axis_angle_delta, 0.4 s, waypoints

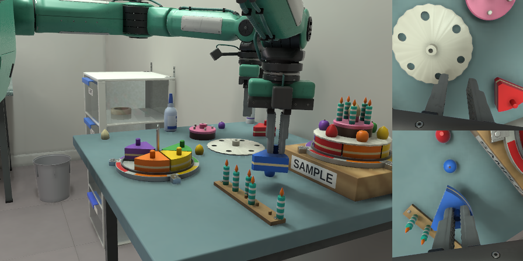R 611 -288 78, 0 0 -100, 89 -45 0, 9. L 702 1 88, -1 0 -100, 52 85 -1, 26. Camera 248 -854 260, 33 91 -23, 94 -34 3

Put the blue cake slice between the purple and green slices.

right position: -4.8 9.8 3.9; rotation: 0.01 0.00 1.00 27.4; gripper: 0.0
left position: 8.3 5.9 -0.9; rotation: 0.01 -0.02 1.00 29.3
